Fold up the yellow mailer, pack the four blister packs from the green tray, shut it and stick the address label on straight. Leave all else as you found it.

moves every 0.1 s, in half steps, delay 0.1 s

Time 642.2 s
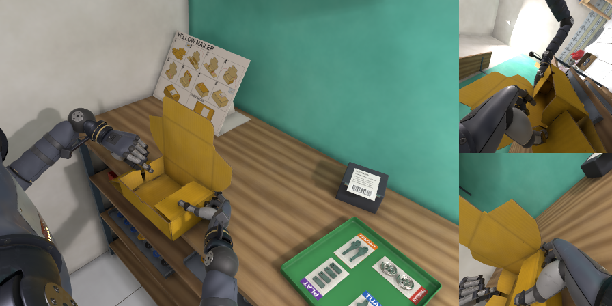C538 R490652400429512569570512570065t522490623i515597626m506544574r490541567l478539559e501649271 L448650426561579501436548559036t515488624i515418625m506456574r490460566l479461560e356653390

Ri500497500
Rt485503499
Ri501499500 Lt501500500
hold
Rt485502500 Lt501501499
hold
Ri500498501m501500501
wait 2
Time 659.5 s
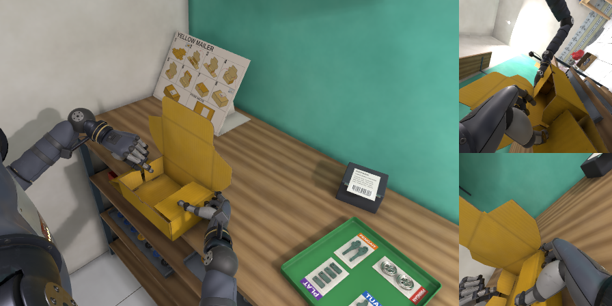C538 R490652401429512570571512570064t522491623i516597626m507543574r490541567l478539559e500649271 L448650426561579501436548559037t516489624i515418625m506456574r490460566l479461560e356653390

Ri500499500m499500501
Rt486503500
hold
Ri499500500m500501501
Rt485503500
Rt485502500 Lt501499500
Rt484502499i500499500
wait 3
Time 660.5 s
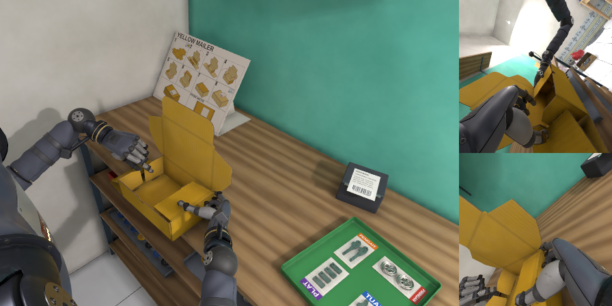C538 R490652401429512569571512570065t522491623i515598626m506544574r490541567l478539559e500649271 L448650426561579501436548559036t516489624i515418625m506456574r490460566l479461560e356653390

hold
Rt485502499 Lt500499501
hold
Rt486502499
hold
Ri501499500
Lt500500499
hold
Rt485501500i499504500 Lt500501499
Ri499507499
Ri499507498
hold
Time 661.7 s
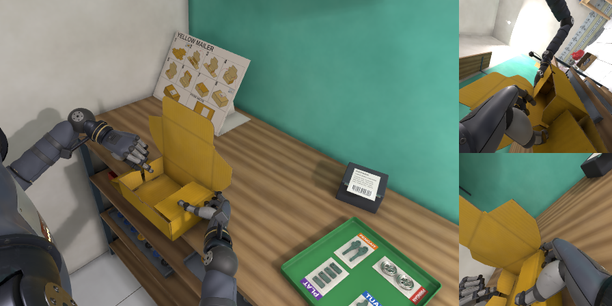C538 R490652401429512569570512570067t522491623i515603625m506544574r490541567l478539559e500649271 L448650426561579501436548559037t516489624i515418625m506456574r490460566l479461560e356653390

hold
Rt484503499i500503499
Rm500499500
Rt485503499
Rt485503499 Lt500500501
Rt487502499i500499500
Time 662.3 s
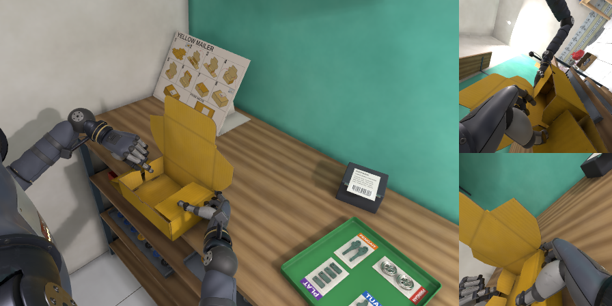C538 R490652401429512570571512570069t521491623i515606623m506543574r490541567l478539559e500650271 L448650426561579501436548559037t516489624i515418625m506456574r490460566l479461560e356653390

Rt488502499i500499500
Rt489502500
Rt490503500m500500501
Rt489503500i500502499m500501501
Rt492503500i500503499
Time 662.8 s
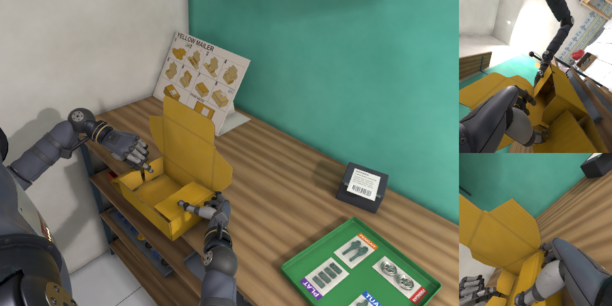C538 R490652401429512570571512570067t523491623i515604624m506543574r490541567l478539559e500649271 L448650426561579501436548559037t516489625i515418625m506456574r490460566l479461560e356653390

Rt490502500 Lt500501499
Ri500503499
hold
Rt488501500i500501500
Ri500499500
hold
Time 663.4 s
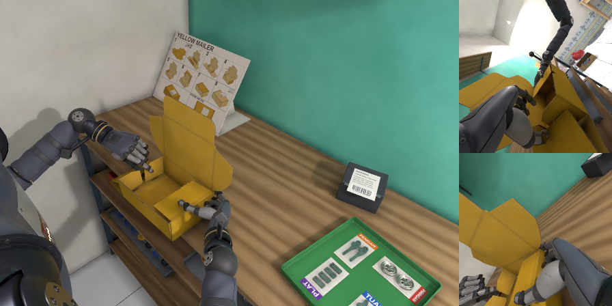C538 R490652401429512569570512570068t524492623i515606623m506544574r490541567l478539559e501649271 L448650426561579501436548559037t516490624i515418625m506456574r490460566l479461560e356653390

Rt487502500
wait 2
Rt486502500
Lt500500501
hold
Rt485502500 L501490502
L499466503t500499500
L498452504498498501500
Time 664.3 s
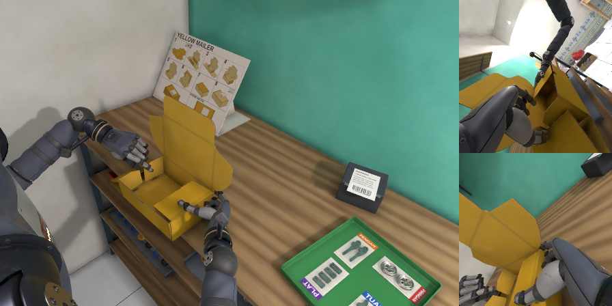C538 R490652400429512569570512570068t524492623i515605623m506544574r490541567l478539559e501649271 L448649426561579501436548559038t515490625i515418625m506456574r490460566l479461560e356653390

L498460504495492503500t501499500
Rt485502499 L498474504492484506500t501499500
L499488506487476509500t500500499
L499498506485470510500t499500500
Rt487501499 L499502506483468511500
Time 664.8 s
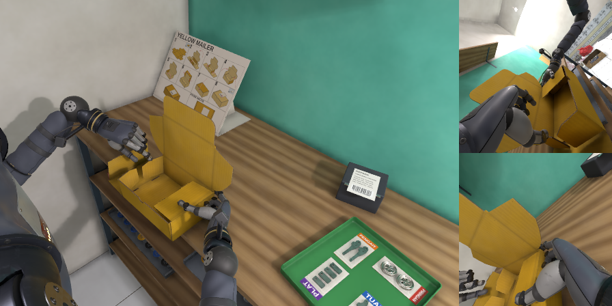C538 R490652401429512569570512570068t523492623i515605623m506544574r490541567l478539559e501649271 L447641427556583504425548546036t516489624i515418625m506456574r490460566l479461560e355651393

L498504504485470513500
L496504505485470513500
Rm500500501 L497502507485468513500
Rt486501500 L499502506485468513500
Rt485501500 L499502506486470512500
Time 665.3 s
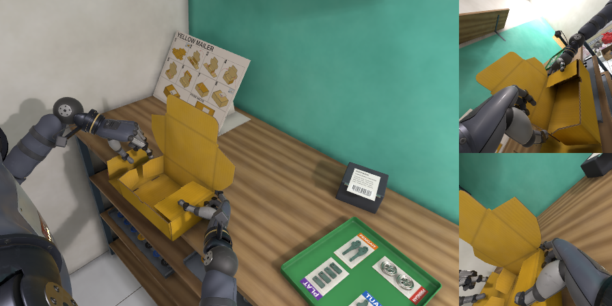C538 R490652401429512569570512570067t523492623i515605623m506544574r490541567l478539559e501649271 L446642428544590506411543514037t515489625i515418625m506456574r490460566l479461560e353652390

L497504507486470512500e512508492
L497504507485470513500
Rt484502499 L499502506483468511500
L499502506485468513500
L499502506485470513500
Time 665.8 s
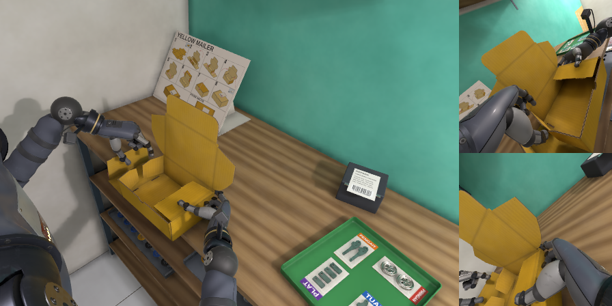C538 R490652401429512569570512570068t522492623i515605623m506544574r490541567l478539559e500649271 L445643429531595503407531479037t515489625i515418625m506456574r490460566l479461560e357653389

Rt485501499 L498504508485470513500
L497504507485470513500
L497502507485470513500
L498502508485470513500
L500504507485468513500
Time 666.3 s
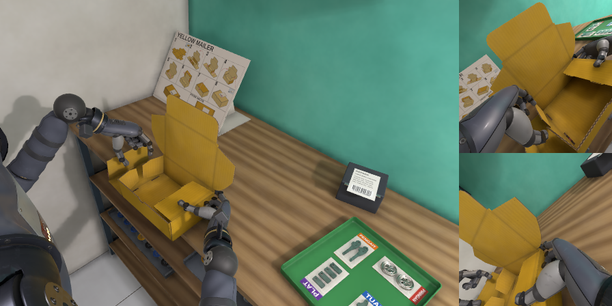C538 R490652401429512569570512570068t522492623i515605623m506543574r490541567l478539559e500650271 L444643431521598497414517452037t515489625i515418625m506456574r490460566l479461560e361654392

L497504507485468513500
Rm500500501 L497502507485470513500e538504517
L498502508485470513500e533500523
L500504507488476511500e515492526
L498502504495488506500
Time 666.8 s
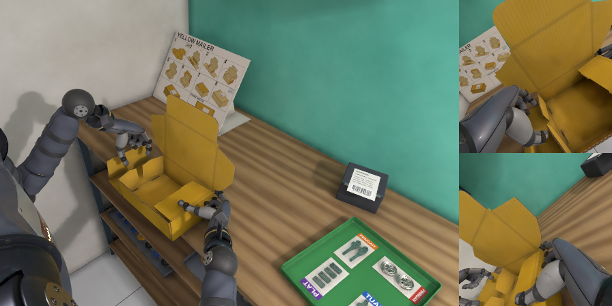C538 R490652401429512569570512570068t522492623i515605623m506543574r490541567l478539559e500650271 L443644432512598487430499428037t515489625i515418625m506456574r490460566l479461560e370655397

hold
hold
hold
L501502502
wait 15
Rm500501500
hold
hold
hold
Rm500500501
hold
hold
hold
Rm500500501
hold
Rm500499501
hold
hold
hold
hold
hold
Rm499500500
hold
Rm500501500
hold
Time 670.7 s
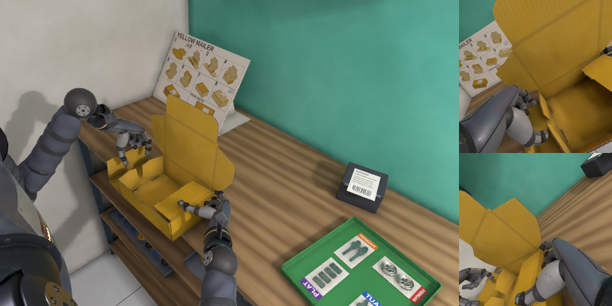C538 R490652401429512569570512570068t522492623i515605623m506544574r490541567l478539559e500649271 L442644432511598486432497426037t515489625i515418625m506456574r490460566l479461560e370654399

hold
Rm500500501
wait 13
Rm501500501
hold
hold
Rm500500501
hold
hold
hold
Rm499500501
hold
hold
hold
hold
hold
hold
Rm500501500
hold
hold
hold
hold
hold
hold
Rm501500501
hold
hold
hold
hold
Rm499499501
hold
hold
hold
Rm500500501
hold
hold
hold
hold
Rm500501500
hold
hold
hold
hold
hold
hold
hold
hold
hold
L502520499t500505500i500494501
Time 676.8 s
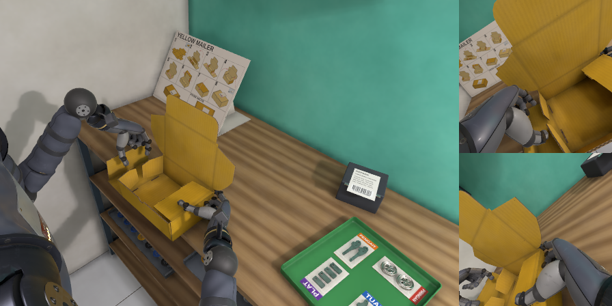C538 R490652401429512569570512570068t522492623i515605623m506544574r490541567l478539559e500649271 L442644432511598486432497426037t515489625i515418625m506456574r490460566l479461560e370654399

L499538496499498503500t500514500i500486501
Rm500500501 L503538493t500516500i500485500
L507528493501500502500
L512518489
Rm501499501 L516508484
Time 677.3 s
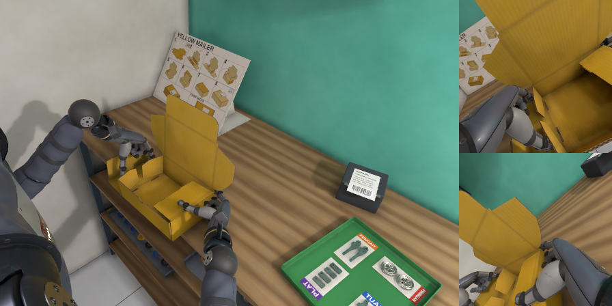C538 R490652401429512569570512570068t522492623i515605623m506544574r490541567l478539559e500649271 L443652430509599487433496426061t515506625i515402625m506456574r490460566l479461560e367655393

L520504484
L520504484
L520506484
Rt486502499 L520506484i501499500
L520506484t503499499
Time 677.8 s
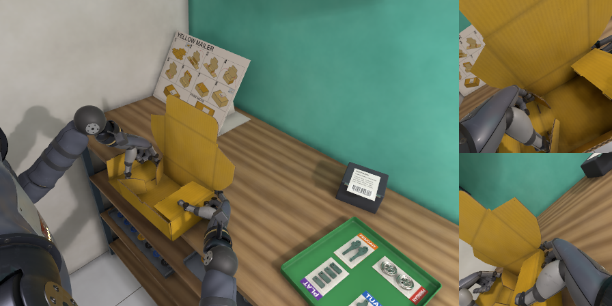C538 R490652401429512569570512570068t522491623i515605623m507543575r490541567l478539559e500649271 L448653426509599487433496426061t513506625i514401625m506456574r490460566l479461560e370656393

Rt486502500m499500500 L521504481t504500499
L521504481
Rm499501500 L520504484t503502499
L520504484
Rt485502499 L519504485t502502500
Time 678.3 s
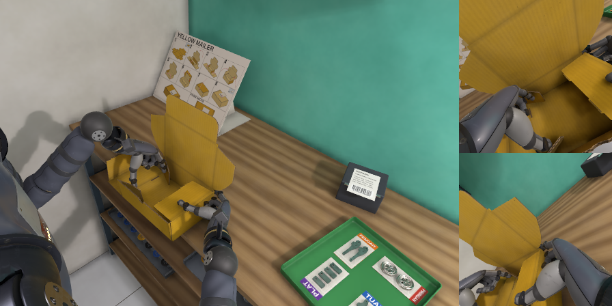C538 R490652401429512569570512570068t523492623i515605623m506543574r490541567l478539559e500649271 L453654421509599487433496426060t516504624i515401625m506456574r490460566l479461560e374657391

Rm500500501 L513504491
Lt500502500
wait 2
Lt499501500
hold
L499500503
Lt499501500
hold
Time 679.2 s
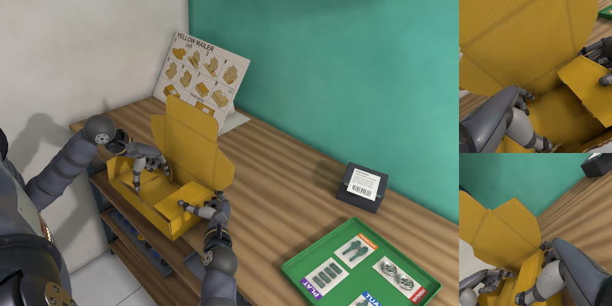C538 R490652401429512569570512570067t522492623i515605623m506543574r490541567l478539559e500649271 L455654419509599487433496426061t516506624i516401625m506456574r490460566l479461560e376658391

Lt499501500
hold
Lt499501500
Li499499500
Rm501500500
Lt499500500
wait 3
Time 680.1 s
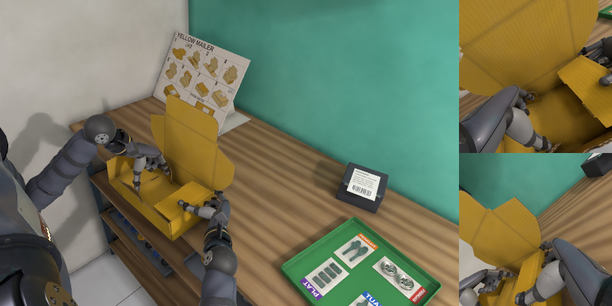C538 R490652401429512569570512570068t522492623i515605623m507543574r490541567l478539559e500649271 L455654419509599487433496426061t514505625i515401626m506456574r490460566l479461560e376658391

Lt500501500
Rt485501499
Rm499501501
hold
Rt484501500 Lt500497501i500503501m500500499
Rm500500501 Lt501493501i501508501m500500497r500500498l500500498
Lt501488502i501512502r500500497l501500497
Lt501484501i501516501m500500497
Rt484503499 Lm500500497r500500497l501499497
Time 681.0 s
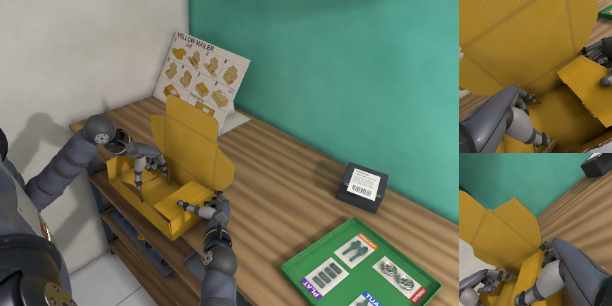C538 R490652401429512569570512570070t522490623i515605623m506544575r490541567l478539559e500649271 L455654419509599487433496426047t515496626i515411627m506456572r490460563l479461557e376658391

Lt500498500i500501500m500500497r500500497
Rt485503499 Lt500507499i500492499m500500497l500500498
Rt488503499m500499500 Lt500511499i500489499m501500497r500500497l500500498
Rt489502500 Lt500510499i500490499m501500497l500500498
Rt489503500 Lt500508499i499493499r499499499l500499499
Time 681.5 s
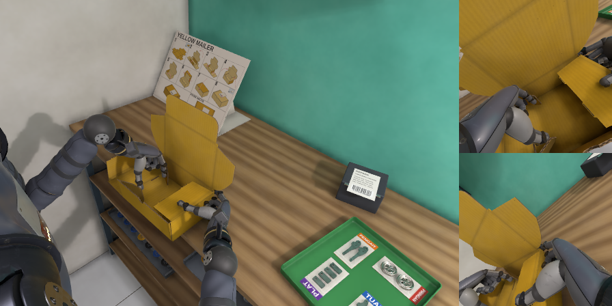C538 R490652401429512570571512570068t522491623i515605623m506543574r490541567l478539559e500650271 L455654419509599487433496426048t515496626i516410627m507456567r491460559l479460554e376658391

Lt500506499i499495499m500500501r499499501l500499501
Lt500505499i500496499m500500503r499499502l500500502
Lr500500503l500501502
Li500497500m500500503l501501502
Rt486502500 Lt500503500r500500502
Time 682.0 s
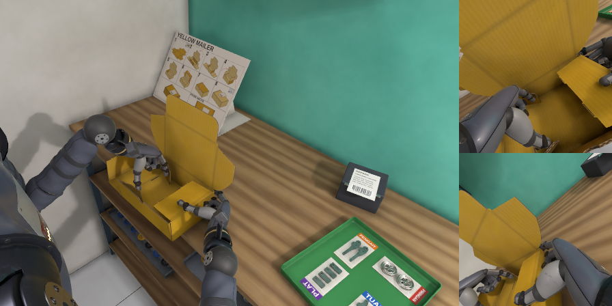C538 R490652401429512569570512570068t523492623i515605623m506543574r490541567l478539559e501649271 L455654419509599487433496426056t515501625i515405626m507456569r490459562l478460556e376658391

Li500498500m499500502r500500502l501500502
Rm500501500 Lm499500502
Lt500499500i500501500l500500501
Lt500494501i500506501m500500499r500500499l500500499
Lt500493501i500507501m501500497r500500497l500500498
